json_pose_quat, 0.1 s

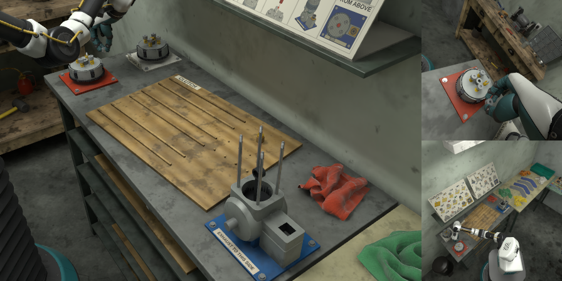R 521 -342 120, 0 0 -100, 34 94 0, 9, tips 15 34 124, 24 58 125, 6 59 125, -10 42 56, -22 42 51. Base. Camera -761 -871 759, 78 10 -61, 13 -99 0
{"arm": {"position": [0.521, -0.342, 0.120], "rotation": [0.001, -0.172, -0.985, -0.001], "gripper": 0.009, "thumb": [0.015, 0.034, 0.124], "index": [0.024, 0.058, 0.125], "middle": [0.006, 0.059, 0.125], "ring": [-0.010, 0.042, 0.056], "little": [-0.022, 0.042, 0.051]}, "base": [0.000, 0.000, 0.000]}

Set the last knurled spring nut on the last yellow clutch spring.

{"arm": {"position": [0.525, -0.317, 0.120], "rotation": [0.001, -0.090, -0.996, -0.001], "gripper": 0.000, "thumb": [0.015, 0.044, 0.121], "index": [0.023, 0.052, 0.123], "middle": [0.006, 0.054, 0.123], "ring": [-0.010, 0.043, 0.056]}}
